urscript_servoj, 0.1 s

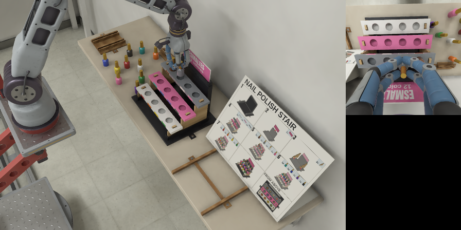R joints 17 25 97 0 58 -106, 793 -161 219, 0 0 -100, 2 100 0, 0, tips 18 -8 146, 18 5 146, -18 13 147, -18 -14 147. Torso joints 453. Base. Camera 186 -1072 1215, 35 54 -77, 84 -54 1
servoj([0.2950, 0.4418, 1.6965, 0.0027, 1.0087, -1.8513])
rq_move(255)
set_thumb([0.018, -0.008, 0.146])
set_index([0.018, 0.005, 0.146])
set_middle([-0.018, 0.013, 0.147])
set_ring([-0.018, -0.014, 0.147])
set_torso([0.453])
set_base([0.000, 0.000, 0.0000])

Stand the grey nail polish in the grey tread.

servoj([0.2969, 0.4469, 1.7054, 0.0029, 0.9940, -1.8533])
set_thumb([0.018, -0.006, 0.145])
set_index([0.018, 0.000, 0.145])
set_middle([-0.018, 0.007, 0.145])
set_ring([-0.018, -0.007, 0.145])
